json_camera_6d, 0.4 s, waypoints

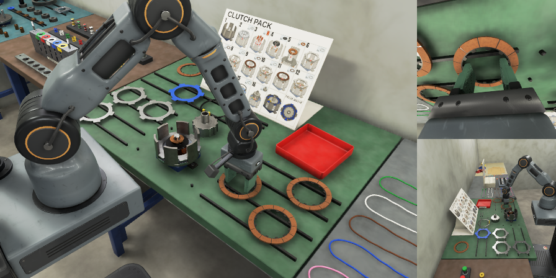R 85 110 959, 2 79 62, -77 -38 51, 50. Base. Camera 703, -1 -78 -62
{"arm": {"position": [0.085, 0.110, 0.959], "rotation": [-0.634, 0.486, -0.601, -0.773, -0.383, 0.506], "gripper": 0.050}, "base": [0.000, 0.000, 0.000]}

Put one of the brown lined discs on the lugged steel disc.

{"arm": {"position": [0.084, 0.107, 0.957], "rotation": [-0.634, 0.486, -0.601, -0.773, -0.383, 0.506], "gripper": 0.062}, "base": [0.000, 0.000, 0.000]}
